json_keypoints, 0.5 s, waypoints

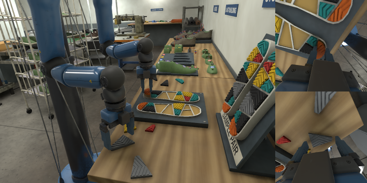R 311 -306 25, 0 0 -100, -51 -86 0, 94. L 333 56 52, 0 0 -100, -97 -25 0, 29. Base. Camera 525 -781 432, -25 88 -41, 97 26 -5
{"right": {"points": [311.9, -306.5, 145.3, 340.3, -256.9, 25.4, 282.6, -355.2, 25.2]}, "left": {"points": [333.0, 55.5, 172.1, 309.4, 50.0, 52.1, 356.6, 62.2, 52.1]}, "base": [0.0, 0.0, 0.000]}

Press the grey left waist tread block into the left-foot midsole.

{"right": {"points": [312.5, -306.9, 138.6, 341.1, -257.9, 18.5, 283.1, -356.1, 18.7]}, "left": {"points": [331.9, 54.9, 170.5, 311.1, 50.0, 50.6, 352.1, 60.6, 50.5]}, "base": [0.0, -0.2, 0.000]}
